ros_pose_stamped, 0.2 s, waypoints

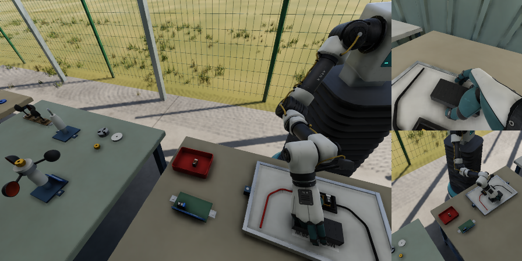R 591 -392 845, 16 43 -89, 94 -34 0, 71, tips 15 4 124, 23 90 125, 6 90 125, -10 41 66, -21 39 60. Base. Camera 813 -702 1442, -73 -9 -68, -6 100 -7
pose: {position: {x: 0.5912, y: -0.3916, z: 0.8452}, orientation: {x: -0.796, y: -0.559, z: -0.191, w: 0.133}}
gripper: {position: 0.0713}
thumb: {thumb_x: 0.0151, thumb_y: 0.0037, thumb_z: 0.1243}
index: {index_x: 0.0235, index_y: 0.0897, index_z: 0.1254}
middle: {middle_x: 0.0063, middle_y: 0.0903, middle_z: 0.1254}
ring: {ring_x: -0.0100, ring_y: 0.0406, ring_z: 0.0662}
little: {little_x: -0.0213, little_y: 0.0390, little_z: 0.0598}
base: {forward: 0.0000, left: 0.0000, turn_left: 0.000}

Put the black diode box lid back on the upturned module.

pose: {position: {x: 0.5913, y: -0.3917, z: 0.8457}, orientation: {x: -0.796, y: -0.559, z: -0.192, w: 0.133}}
gripper: {position: 0.0687}
thumb: {thumb_x: 0.0152, thumb_y: 0.0066, thumb_z: 0.1243}
index: {index_x: 0.0235, index_y: 0.0873, index_z: 0.1254}
middle: {middle_x: 0.0063, middle_y: 0.0878, middle_z: 0.1254}
ring: {ring_x: -0.0097, ring_y: 0.0400, ring_z: 0.0662}
little: {little_x: -0.0218, little_y: 0.0387, little_z: 0.0599}
base: {forward: 0.0000, left: -0.0001, turn_left: 0.000}
